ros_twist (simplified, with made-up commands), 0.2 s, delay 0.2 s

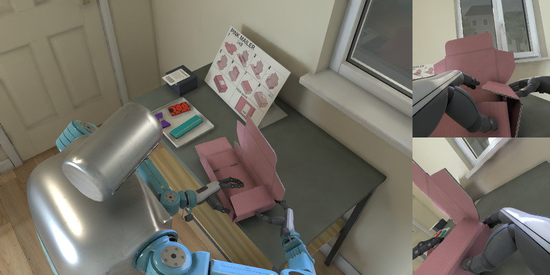R 518 -132 59, -22 96 -20, 97 20 -11, 78, tips 16 5 124, 21 98 125, 5 98 126. L 437 -45 66, 57 -58 -58, -80 -23 -55, 91, tips 15 -9 125, 22 -113 121, 4 -116 124. Base. Camera -59 -551 1173, 41 54 -74, 80 -61 0

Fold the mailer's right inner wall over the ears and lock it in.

right_twist: {linear: {x: -0.002, y: 0.016, z: 0.006}, angular: {x: 0.00, y: 0.05, z: -0.33}}
right_gripper: {position: 0.083}
right_thumb: {thumb_x: 0.001, thumb_y: 0.009, thumb_z: 0.002}
right_index: {index_x: 0.000, index_y: 0.000, index_z: 0.000}
right_middle: {middle_x: 0.000, middle_y: 0.000, middle_z: 0.000}
left_twist: {linear: {x: 0.002, y: -0.002, z: 0.000}, angular: {x: 0.00, y: 0.00, z: 0.00}}
left_gripper: {position: 0.088}
left_thumb: {thumb_x: 0.000, thumb_y: 0.000, thumb_z: 0.000}
left_index: {index_x: 0.000, index_y: 0.000, index_z: 0.000}
left_middle: {middle_x: 0.000, middle_y: 0.000, middle_z: 0.000}
cmd_vel: {linear: {x: 0.000, y: 0.000}, angular: {z: 0.00}}
